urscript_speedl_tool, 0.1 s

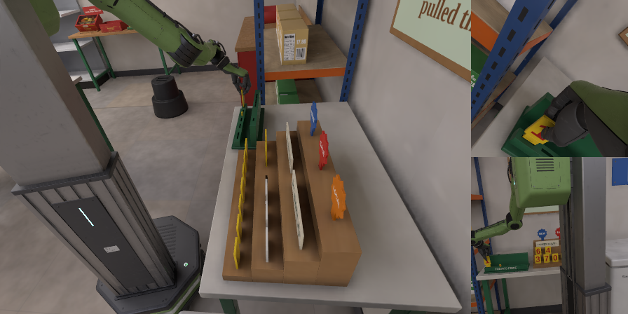R -15 477 1052, 7 99 -14, 99 -9 -14, 0, tips 15 40 124, 24 55 125, 6 56 125, -10 43 56. Base. Camera 1387, -6 63 77, 100 10 0

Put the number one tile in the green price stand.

speedl(in_tool([-0.004, -0.004, 0.028, 0.02, 0.07, -0.04]), a=5)
rq_move(255)
set_thumb([0.000, 0.000, 0.000])
set_index([0.000, 0.000, 0.000])
set_middle([0.000, 0.000, 0.000])
set_ring([0.000, 0.000, 0.000])
set_base([0.000, 0.000, 0.00])
